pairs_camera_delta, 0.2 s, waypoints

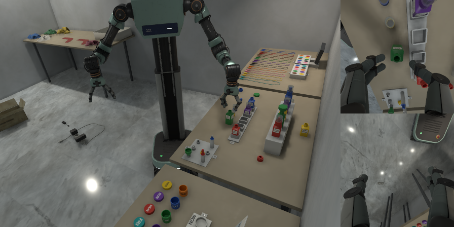R -427 -96 1449, 9 83 55, 98 -18 11, 126, tips 0 -75 146, 12 74 147, -12 74 147. L 367 -42 1404, 9 83 55, 73 32 -60, 52, tips 0 35 145, 12 -34 146, -12 -34 146. Base. Camera 897, -9 -83 -55

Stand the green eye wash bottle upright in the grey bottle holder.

R: position x=+0 y=+0 z=+0 rotation rx=+0.1 ry=+0.3 rz=+0.2 index index_x=+0 index_y=+0 index_z=+0 middle middle_x=+0 middle_y=+0 middle_z=+0 | L: position x=+0 y=+20 z=+14 rotation rx=+0.0 ry=+0.1 rz=+0.0 grip=+1 thumb thumb_x=+0 thumb_y=+0 thumb_z=+0 index index_x=+0 index_y=+0 index_z=+0 middle middle_x=+0 middle_y=+0 middle_z=+0 | base forward=+0 left=+0 turn_left=+0.0
